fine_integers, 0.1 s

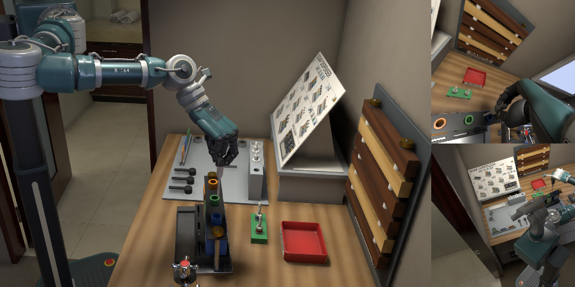R 318 -589 284, 0 0 -100, 59 -80 0, 5, tips 15 36 124, 24 56 125, 6 57 125, -10 43 56, -22 42 51. Base. Camera -57 -1293 750, 40 78 -47, 89 -45 2
31823,-58900,28381,-29820,-9820,-19,522,1462,3622,12381,2360,5627,12526,607,5661,12507,-1007,4303,5568,-2206,4180,5052,0,0,0

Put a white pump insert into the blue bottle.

29729,-61396,27036,-29848,-9946,-61,0,1516,4919,11904,2198,4877,12256,625,5010,12179,-1019,4328,5557,-2169,4181,5044,-6,-11,2
